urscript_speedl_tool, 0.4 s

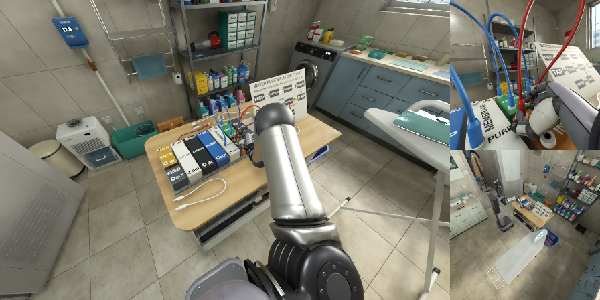R 55 528 564, -72 44 54, 44 -31 84, 12, tips 15 22 90, 14 57 92, 6 37 61, -8 34 53. Base. Head -28 48. Camera 1373, 0 74 67, 100 0 0

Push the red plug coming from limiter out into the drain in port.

speedl(in_tool([-0.005, 0.013, -0.087, 0.00, 0.00, 0.00]), a=5)
rq_move(213)
set_thumb([0.000, 0.000, 0.000])
set_index([0.000, 0.000, 0.000])
set_middle([0.000, 0.000, 0.002])
set_ring([0.000, 0.000, 0.000])
set_base([0.000, 0.000, 0.000])
set_head([0.00, 0.00])
